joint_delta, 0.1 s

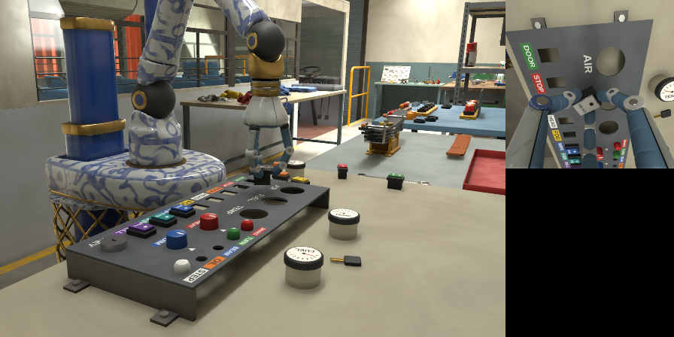R joints 1 16 -17 115 6 50 13, 442 -108 100, 1 0 -100, 83 -56 1, 27, tips 0 -22 146, 17 10 146, -19 11 146. Torso joints 495. Base. Camera 846 -897 322, -47 85 -24, 88 48 1

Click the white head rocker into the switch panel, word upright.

R535483447529508496581485t500508497i490495496m510492495 B500500500
